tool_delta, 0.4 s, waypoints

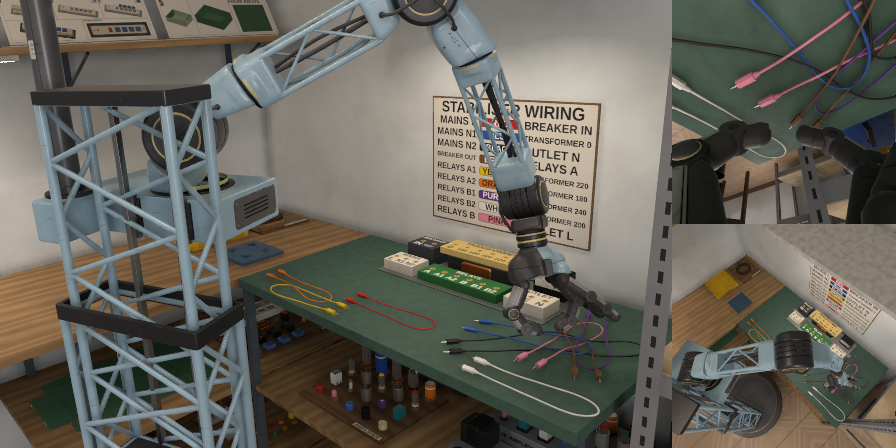R 405 593 1139, 14 95 -30, 99 -11 11, 25, tips 0 -26 158, 30 125 157, 0 23 160, -30 125 157. Camera 1505, -1 29 96, 100 5 0

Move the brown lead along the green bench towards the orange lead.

R461532538505498518499t500501499i500500501m500500500r500500500
